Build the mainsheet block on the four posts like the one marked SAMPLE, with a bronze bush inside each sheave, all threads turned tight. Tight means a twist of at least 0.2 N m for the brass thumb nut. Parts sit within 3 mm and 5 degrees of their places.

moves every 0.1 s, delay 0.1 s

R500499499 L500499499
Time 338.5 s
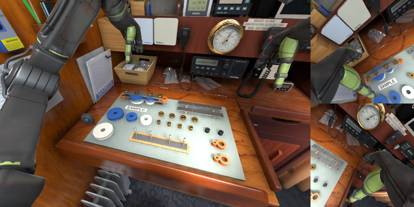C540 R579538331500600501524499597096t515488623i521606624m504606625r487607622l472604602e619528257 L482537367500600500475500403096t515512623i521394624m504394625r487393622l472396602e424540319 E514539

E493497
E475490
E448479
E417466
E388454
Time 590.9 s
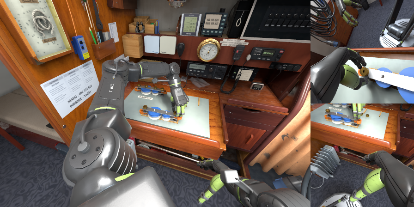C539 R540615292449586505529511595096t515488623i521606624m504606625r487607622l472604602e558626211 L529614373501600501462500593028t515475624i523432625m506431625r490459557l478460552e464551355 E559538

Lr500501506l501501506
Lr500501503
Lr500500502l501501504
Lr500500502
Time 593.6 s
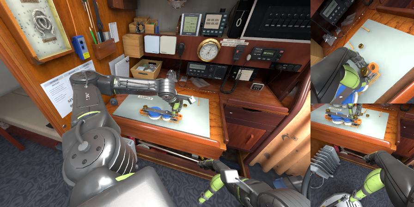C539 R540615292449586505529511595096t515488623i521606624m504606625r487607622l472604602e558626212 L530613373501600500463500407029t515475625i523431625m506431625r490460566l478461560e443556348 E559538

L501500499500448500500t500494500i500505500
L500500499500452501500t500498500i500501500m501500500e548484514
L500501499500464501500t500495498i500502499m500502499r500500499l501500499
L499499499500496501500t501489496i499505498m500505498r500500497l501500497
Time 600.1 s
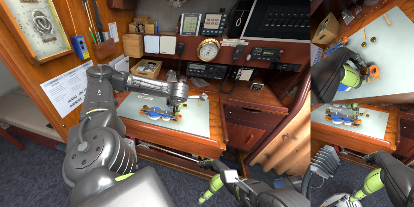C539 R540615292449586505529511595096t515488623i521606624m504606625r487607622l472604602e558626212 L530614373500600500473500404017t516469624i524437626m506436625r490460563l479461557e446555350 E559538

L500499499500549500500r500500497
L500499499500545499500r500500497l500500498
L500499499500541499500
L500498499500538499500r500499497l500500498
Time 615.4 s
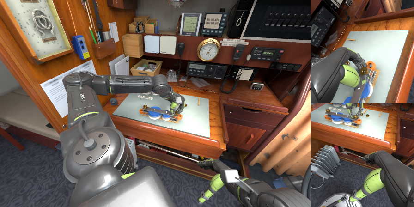C539 R540615292449586505529511595096t515488623i521606624m504606625r487607622l472604602e558626212 L530613373500600501410500456017t517469624i524438625m507437625r490460559l479460553e435557344 E559538

L501499500499535499500
L501499500499536499500
L501498500500539500500r499499499l500499499
L501499500500543500500
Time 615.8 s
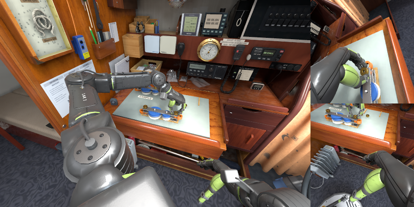C539 R540615292449586506529511595096t515488623i521606624m504606625r487607622l472604602e558626212 L530613373500600500400500507017t516469624i524438625m507437625r490459557l479459552e439557347 E559538

L501499500500548500500
Re499500501 L501498499500552499500t497486496i499506498r500498499e543492518
L501498499499557499500
L501498500499555500500
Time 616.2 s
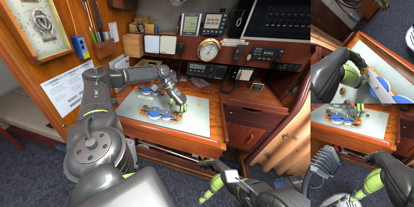C539 R540615292449586505529511595096t515488623i521606624m504606625r487607622l472604602e558626212 L529613373500600501430500571017t515470624i524438625m507437625r490458556l478458551e456554353 E559538

L502499499499549500500
L502498498500526500500t499493498i499503499m500504499
L502497498500492500500t500499500i500499500m500500501
L501497498500463500500t500502500i500498500m500497500
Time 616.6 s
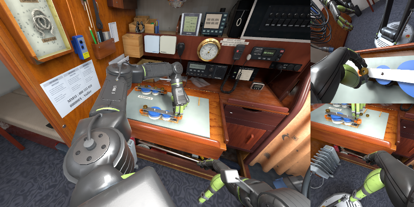C539 R540615291449586505529511595096t515488623i521606624m504606625r487607622l472604602e558626211 L529613373500600500473500596018t515471624i524438625m507437625r490457556l478458551e465554355 E559538

L500496499500448499500t500503500i500496500m500495500
L500496499500444499500t501505499i500493500m500494499r500501502l500501501
L500497498500445500500t500504500m500496500r500500504l501503503
L501498498500450500500r500501505l501502505
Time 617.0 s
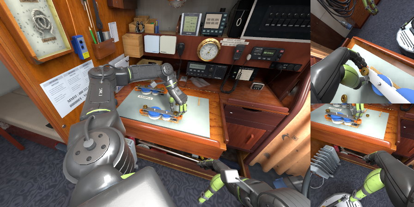C539 R540615292449586505529511595096t515488623i521606624m504606625r487607622l472604602e558626211 L530613373500600500415500553028t515475624i524433625m507431625r490458557l478459551e446556349 E559538

L501498499500455499500r500501503
L500498499500459499500r500503504l500500502
L500498499500463499500r500501504l500500502e483505490
L500499499500465500500r500501504
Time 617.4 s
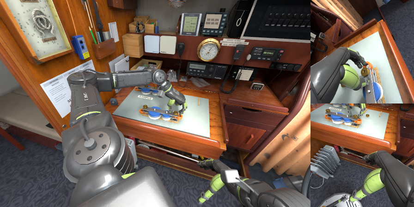C539 R540615292449586505529511595096t515488623i521606624m504606625r487607622l472604602e558626212 L530612373500600500400500491032t515477624i524430625m507430625r490460562l479461556e436557344 E559538

L500499499500466500500l500500502
L501499499500465500500r500500502l500500502
L500500499500463500500
L501499500500461500500l501500502
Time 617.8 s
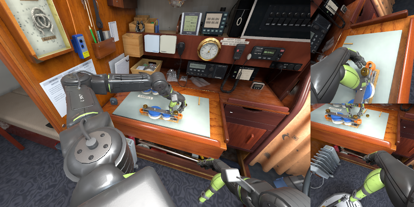C539 R540614292449586505529511595096t515488623i521606624m504606625r487607622l472604602e559625212 L530612373500600500417500444032t515477624i524430625m507430625r490460566l478461558e435557344 E559538

L501498500500457500500
L501499500500453500500t500495500i500504500m500505500e530495516
Re500497498 L501500499500448500500e541490519
L501501499501448501500t500495500i500504500m500505500
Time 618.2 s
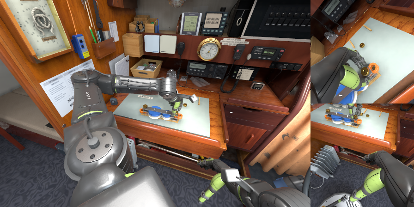C539 R540615292449586505529511595096t515488623i521606624m504606625r487607622l472604602e558626212 L530613373501600499468500405027t515475624i524432625m507433625r490460566l479461560e447556350 E559538

L500499501501453501500t500495500i500504500m499500500
L499501499500466501500t500499500i499500500m500501500
L499500499500483501500t501493498i499502500m500504499r500500498l500500499
L499499499t502487496i499504499m500507498r500500497l500500497
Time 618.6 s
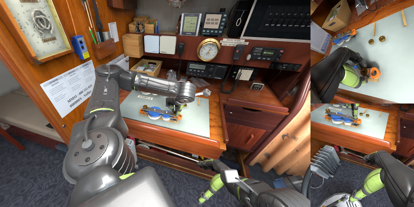C539 R540615292449586505529511595096t515488623i521606624m504606625r487607622l472604602e558626212 L529613373501600501526500404022t514471625i524435625m506435625r490460566l479461560e460554355 E559538

Lt502486496i499506499
Lt501486496i499506498m499507497r500500497l501500497
L500499499500509500500t501485496i499507498m499507497r500500497l501499497
L500499499500525500500
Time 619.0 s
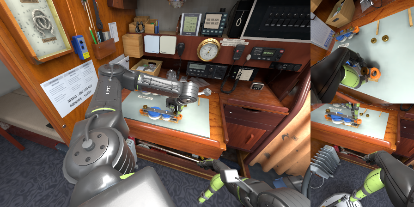C539 R540615292449586505529511595096t515488623i521606624m504606625r487607622l472604602e558626212 L530613373500600500526500403018t515470624i523436625m506437625r490460563l479461556e460554354 E559538

L500498499500540500500m500507498r500500497l500500498
L500498499500550500500t501484495r500500497l500500498
L500499499500552500500l500500498
L500499499500549499500r500499497l500499498
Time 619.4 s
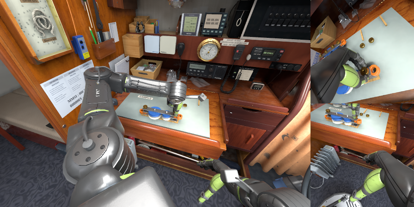C539 R540615292449586505529511595096t515488623i521606624m504606625r487607622l472604602e559626212 L530613373500600500466500406018t515470624i523436625m506437625r490460559l479460553e443556348 E559538

L500499499500545499500
L500499499500541500500
L501499499500538500500
L501499499500536499500t500484495i499507498r499499499l500499499e497503497
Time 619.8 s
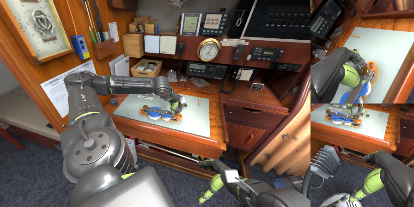C539 R540615292449586505529511595096t515488623i521606624m504606625r487607622l472604602e559626212 L530613373500600500417500445018t515469624i523436625m506437625r490459557l479459552e435557344 E559538

L501498499500534499500
L501498499500534500500
L501499498501536500500t501485495r500498499
L501499498501539500500
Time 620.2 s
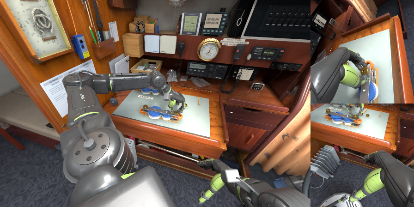C539 R540614292449586505529511595096t515488623i521606624m504606625r487607622l472604602e559625212 L530613373500600500400500492018t515469624i523437625m506437625r490458556l478458551e437557345 E559538

L501499498500544500500
L501499498500549500500e535493517
L501498498500553500500
Re499499500 L501498498500556500500e552490517
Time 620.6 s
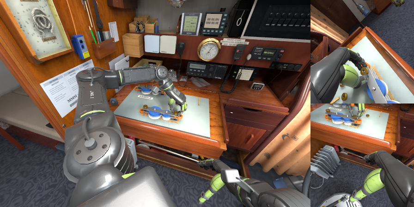C539 R540615292449586506529511595096t515488623i521606624m504606625r487607622l472604602e559626211 L530614373501600501417500556018t515470624i523437625m506437625r490457556l478458551e451556351 E559538

L501499498500554500500
L501498498500549500500
L500498497500526501500t500492498i500504499m500503499
L500497497500491501500t499500500i500501500m500499500
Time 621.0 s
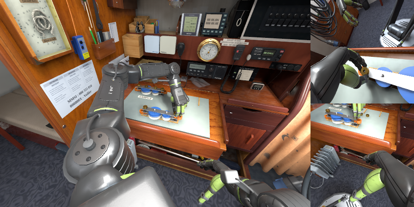C539 R540615291449586505529511595096t515488623i521606624m504606625r487607622l472604602e558626211 L530614373501600500475501597017t515470624i523437625m506439625r490457556l478458551e468554355 E559538

L499497498501464501500t500502500i500498500m500497500
L498496498501449501500t500503500i499495500m500494500
L498497498500444500500t501503500i500495500m500494500
L499498498500445499500i500497500
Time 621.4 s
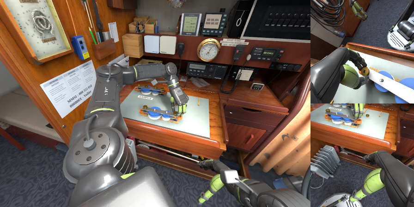C539 R540615291449586505529511595096t515488623i521606624m504606625r487607622l472604602e558626211 L530613373500600501428500569024t514474624i523434625m506435625r490457556l478458551e450555351 E559538

L500499499500450500500m500497500r500501502l500501501
L500499499501455500500t500501500i500499500r500502504l500501504
L500499499501459500500r500503505l500501503e477506486
L500498499500463499500t500501500r500502506l501501505
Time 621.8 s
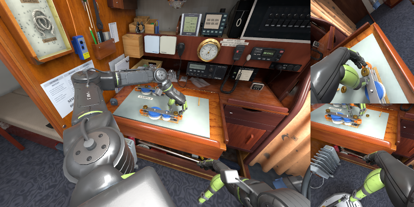C539 R540615292449586505529511595096t515488623i521606624m504606625r487607622l472604602e558626212 L530613373500600501400500505029t515475624i523432625m506431625r490458558l478459553e437557345 E559538

L500498499500465499500i500499500r500500504l500500503
L500499499500466500500r500500504l500500503
L501500498500465500500l500500502
L501499499500464500500r500500502
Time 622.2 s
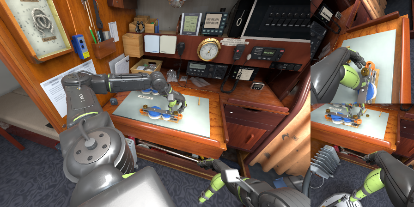C539 R540614292449586505529511595096t515488623i521606624m504606625r487607622l472604602e559625212 L530612373500600500411500455030t515476624i523430625m506431625r490460564l478460557e435557343 E559538

L501499500500461500500r500500502
L500499500500457500500l501500501
L500499500500453500500t500495500i500504500m500504500l501501501
Re500499501 L501500499500448500500e541492519
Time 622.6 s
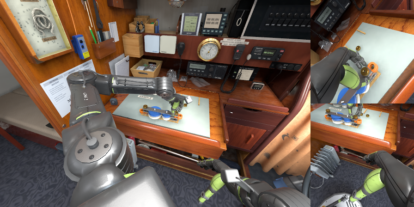C539 R540614292449586505529511595096t515488623i521606624m504606625r487607622l472604602e559625212 L529612373500600500451500413030t515476624i523430625m506431625r490460566l479460559e442556348 E559538

L501500499500448500500t500495500l500501501
L500498501501452501500t500496500i500504500m500499500
L500501499t500499500i501500500m501500500
L500500499500509501500t501494498i500502499m500503499r500500499l500500499
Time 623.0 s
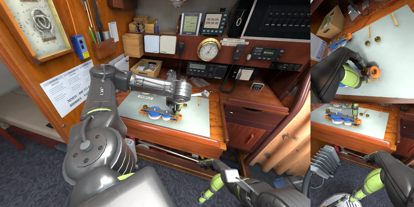C539 R540614292449586505529511595096t515488623i521606624m504606625r487607622l472604602e558626212 L530613373501600500518500402022t514471625i523435625m506434625r490460566l479461560e458553354 E559538

L499500499500535501500t502488496i499504498m500506498r500500497l501500497
L498499499500549500500t502484495i499507499m500508498
L499499499500553500500i499506499r500500497l501499497
L499498500500550500500t499486496r500500497l501499497
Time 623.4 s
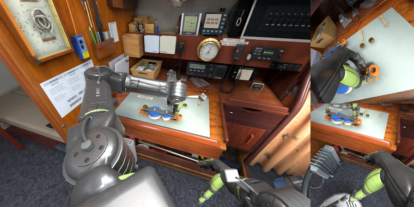C539 R540614292449586505529511595096t515488623i521606624m504606625r487607622l472604602e558626212 L530613373500600500467500406017t517468624i523436625m506436624r490460564l479461557e443556348 E559538

L500499500500545500500t499486496i499506498m500507498r500500497
L500499499500542500500r500500497l500500498
L500498500500539499500t498485495r500500497l500500498
L500499500500536499500
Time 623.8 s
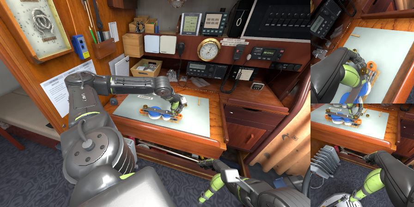C539 R540614292449586505529511595096t515488623i521606624m504606625r487607622l472604602e559626212 L530613373499600501416500446017t516468624i523437625m506436625r490460560l479460554e435558344 E559538

L501499500500534499500r500499497l500499498
L501498500500534499500
L501498499500536500500
L501499499500538500500
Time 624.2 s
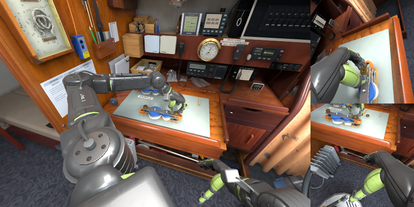C539 R540614292449586505529511595096t515488623i521606624m504606625r487607622l472604602e559626212 L529613373500600501400500493017t516468624i523437625m507436625r490459557l479459552e437557345 E559538

L501499499500543500500m499507497r499499499l500499499
L502498499500548500500e535493517
L502498499500553500500
Re499499500 L502499499500557500500r500498499e553490518
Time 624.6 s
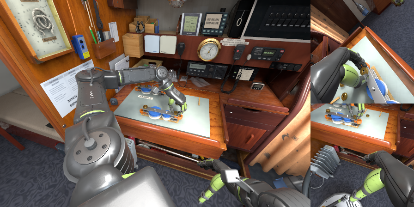C539 R540615292449586506529511595096t515488623i521606624m504606625r487607622l472604602e559626211 L529614373501600501417500555017t516469624i523437625m506436625r490458556l478458551e451556351 E559538

L502498498500555501500
L502497498500548501500
Lt499492498i500503499m500503499r500501500
L502497497500492501500t499500500i500501500m500499500
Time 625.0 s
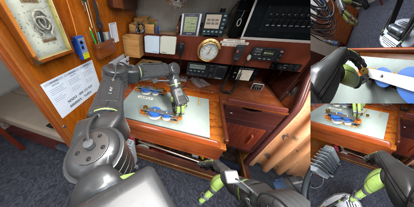C539 R540615291449586505529511595096t515488623i521606624m504606625r487607622l472604602e558626211 L529614373501600500474500597017t516469624i523437624m506437624r490457556l478458551e467554355 E559538

L499498498500499500500t499502500i500498500m500497500
Lt499503500i500495500m500495500
hold
Li500498500
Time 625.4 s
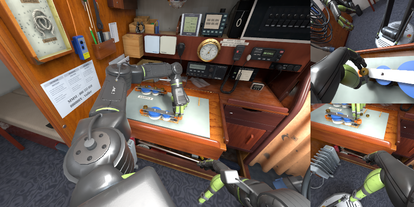C539 R540615291449586505529511595096t515488623i521606624m504606625r487607622l472604602e558626211 L529614373501600500474500597024t515473624i524434624m506433624r490458556l478458551e467554356 E559538

L499499499
L499499499
Lt500504500i500497501m500497501r500502503l500501504
L500498499i500496501r500501506l500501503
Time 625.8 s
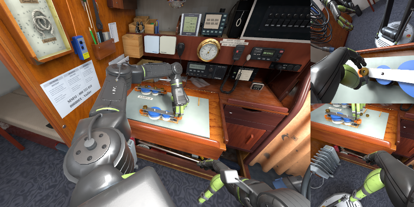C539 R540615292449586505529511595096t515488623i521606624m504606625r487607622l472604602e558626211 L529614373501600500474500597026t515473624i524433624m506432624r490458556l478458551e467554356 E559538

L500497499t500504500i500496501m501497501r500501505l501502506
Ll500500503
L499497498r500500502l500500503
Li500499500m500499500r500500502l500500502
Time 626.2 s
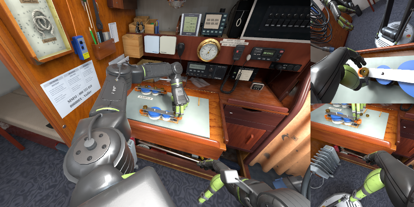C539 R540615292449586505529511595096t515488623i521606624m504606625r487607622l472604602e558626211 L529614373501600500474500597033t515477624i524429626m506429625r490460562l478460556e467554356 E559538

Lr500500502
Lr500500502
Lr500500502l500500501
L500498499501495500500t500499500i500502500m500501500r500500502l501501501
L501498499501479500500t500494499i500504499m500504499r500500501
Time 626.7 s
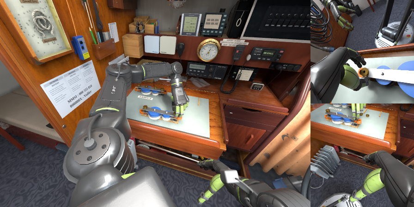C539 R540615292449586505529511595096t515488623i521606624m504606625r487607622l472604602e558626211 L529613373501600500473500596035t515478624i524428626m506428625r490460565l478460558e466554355 E559538

L501499499500464500500t500499500i500502500m500501500r500500501
L500499498500452500500m500501500
L500499498500447500500
L500498499500448499500
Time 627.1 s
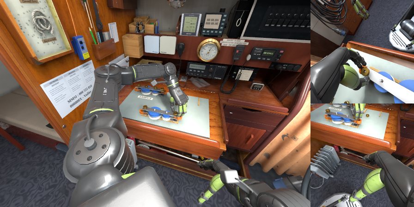C539 R540615292449586505529511595096t515488623i521606624m504606625r487607622l472604602e558626211 L530614373500600501426499567031t515476624i524431626m506430625r490460566l479461559e450556351 E559538

L500498499500452499500
L500498498500456499500
L500498498500461499500
L500498499500464499500
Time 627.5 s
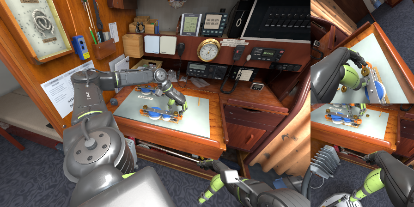C539 R540615292449586505529511595096t515488623i521606624m504606625r487607622l472604602e558626211 L530613373500600501400500504031t515476624i524431626m506430625r490460566l479461559e437557345 E559538

Re499500501 L501499499500466500500e490504494
L501499499500466500500
L501499499500466500500
L499500499500465500500
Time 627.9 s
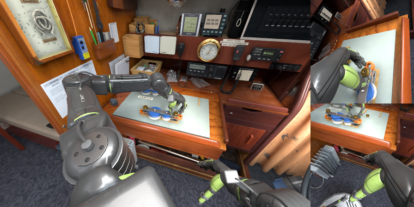C539 R540615292449586505529511595096t515488623i521606624m504606625r487607622l472604602e558626211 L530613373500600501410501455031t515476624i524431626m506430625r490460566l479461559e435558344 E559538

L500499500500463500500
L501498500500459500500
L501499499500455500500t500496500i500506500m500505500
L501500499500450500500
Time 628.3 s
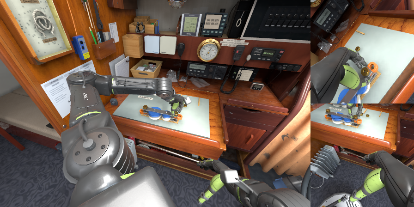C539 R540615292449586505529511595096t515488623i521606624m504606625r487607622l472604602e558626211 L530613373500600500449500414031t515476624i524431626m506430625r490460566l479461559e442556348 E559538

L501500500500448500500t500496500i500506500m500505500
Re499500501 L500500500500452500500t500496500m500504500e545493516
L500500499500462501500
L500499499500479501500t500499500i500502500m500501500
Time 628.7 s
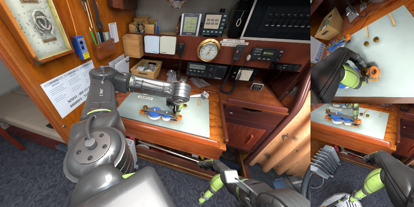C539 R540615292449586505529511595096t515488623i521606624m504606625r487607622l472604602e558626211 L530614373501600500517500401021t515472624i524437626m506436626r490460566l479461559e459554354 E559538

L499500498500493500500t501493498i499505498m500504498r500500499l500500499
Lt501487496i499508497m500507496r500500497l500500497
Lt502486496m499508497
L500499499500505501500t501490497m499505498r500500497
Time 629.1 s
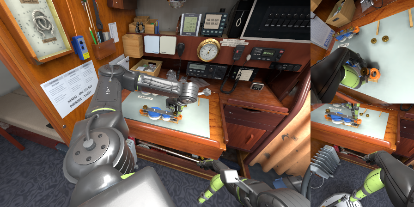C539 R540615292449586505529511595096t515488623i521606624m504606625r487607622l472604602e558626211 L530614373501600500528500404017t515470624i524438625m507437625r490460564l479461557e461554354 E559538

L500499499500520501500t501491498i499506499r500500497l501499498
L499499499500536500500l501499498
L499498498500548499500r500500497l501499498
L499499498500549500500t500488497i499506498r500500497l500500498
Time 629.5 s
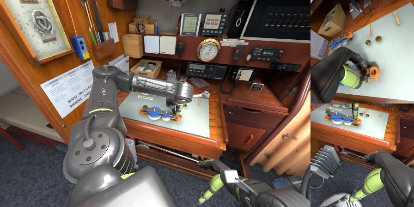C539 R540615292449586505529511595096t515488623i521606624m504606625r487607622l472604602e558626212 L530614373500600500492500400017t516470624i524438626m506437625r490460561l479460555e448556351 E559538

L499499499501535500500t500488496i499507497l500500498
L500499499501522499500r500499497l500500498
L500499499500516500500t499489497l500499498
L500498500500515500500
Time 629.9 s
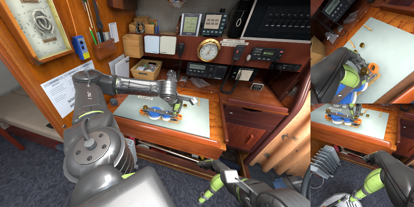C539 R540615292449586505529511595096t515488623i521606624m504606625r487607622l472604602e558626211 L530614373500600501447501415017t516470624i524438625m506437625r490459558l479460552e439557346 E559538

L500498500500515500500t499491498i498506499m501504499r499499499
L500499499500518500500l500499499
L500499499500526500500t500488496i498507498r499498499
L500499499500533500500m500505498
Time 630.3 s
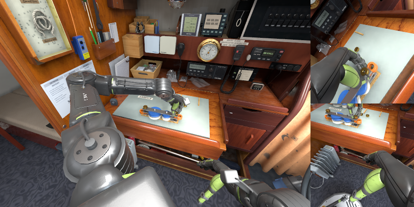C539 R540615292449586505529511595096t515488623i521606624m504606625r487607622l472604602e558626212 L530614373500600501426501432018t515470624i523438626m506437625r490458556l478459551e436557344 E559538

L499499499500534500500
L500499499500534500500
L500499499500534500500t500487496i499509497m500506497
L500499499500536500500
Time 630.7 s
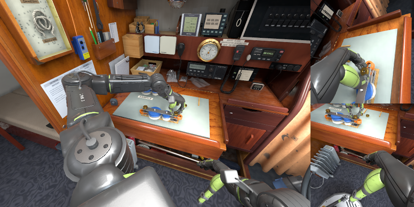C539 R540615292449586505529511595096t515488623i521606624m504606625r487607622l472604602e558626211 L530614373500600501403500476017t516470623i523438625m506437625r490457556l478458551e435557344 E559538

L500499499500538500500t499486496
L500498499500542500500
L501498499500547500500
Re499500501 L501499499500552500500e541494518
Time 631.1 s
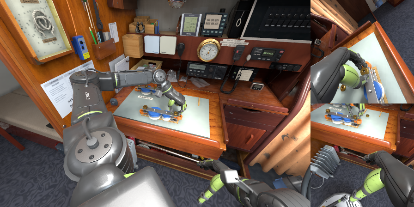C539 R540615292449586505529511595096t515488623i521606624m504606625r487607622l472604602e558626211 L530614373500600500405500533017t516470624i524438625m507437624r490457556l478458551e445556349 E559538

L501499499501556500500
L501498499501556500500
L501498498500550500500
L501498498500535501500t499491497i499506498m500504499
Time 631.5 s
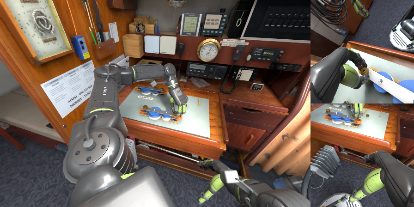C539 R540615292449586505529511595096t515488623i521606624m504606625r487607622l472604602e558626211 L530614373501600500457500590017t517470624i524438625m507438624r490457556l478458550e464555355 E559538

L500499499500485500500t499498500i500501500m500501500
L499499499501473500500t498501500i500499500m500498500
Lt498503500i500496500m500495500
Lt500505500i500496500m500496500
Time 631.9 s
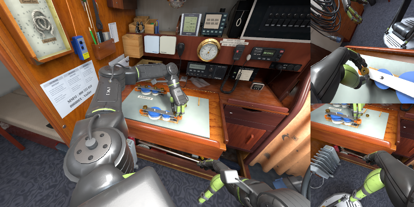C539 R540615292449586505529511595096t515488623i521606624m504606625r487607622l472604602e558626211 L530614373502600501452500588020t516472624i524437626m507436625r490457556l478458550e461555355 E559538

Li500496500m500496500
Lt500502500i500496500r500501502l500501501
L499498498t499501500m500498500r500502506l500502505
L499497498499499501500r500501505l500502504
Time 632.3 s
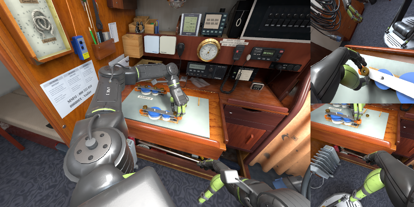C539 R540615292449586505529511595096t515488623i521606624m504606625r487607622l472604602e557626211 L530614373501600501452500588029t516475624i524432625m507432625r490458557l478459551e461555354 E559538

L499497498499491501500r500501503l500500505
L500497498500475500500r500500502l501501504
L499497498501461500500r500500502l501501504
L499497498501451500500m500499501r500500502
